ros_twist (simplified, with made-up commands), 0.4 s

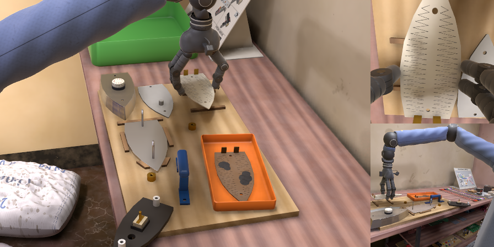R 799 49 84, -1 1 -100, -99 14 1, 84, tips 0 -56 176, 15 49 178, -15 50 178. Base. Camera 221 -1218 830, 33 78 -53, 93 -38 3

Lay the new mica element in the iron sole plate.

twist: {linear: {x: -0.179, y: -0.124, z: 0.044}, angular: {x: 0.00, y: 0.00, z: 0.00}}
gripper: {position: 0.069}
thumb: {thumb_x: 0.000, thumb_y: 0.000, thumb_z: 0.000}
index: {index_x: 0.000, index_y: 0.000, index_z: 0.000}
middle: {middle_x: 0.000, middle_y: 0.000, middle_z: 0.000}
cmd_vel: {linear: {x: 0.000, y: 0.000}, angular: {z: 0.002}}
